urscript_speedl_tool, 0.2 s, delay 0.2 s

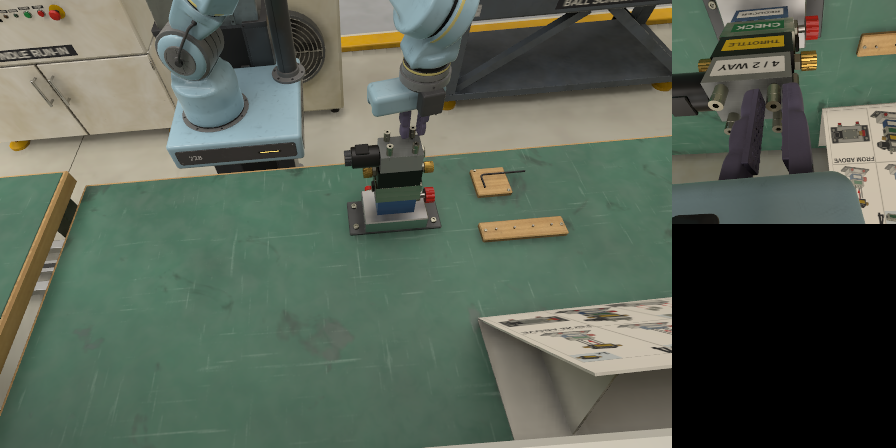R 105 437 473, 1 100 0, 98 -1 21, 15. Base. Camera 654, -5 83 56, 100 5 0

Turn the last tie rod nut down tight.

speedl(in_tool([0.015, -0.004, 0.002, 0.01, -0.01, -2.10]), a=5)
rq_move(201)
set_base([0.000, 0.000, 0.00])
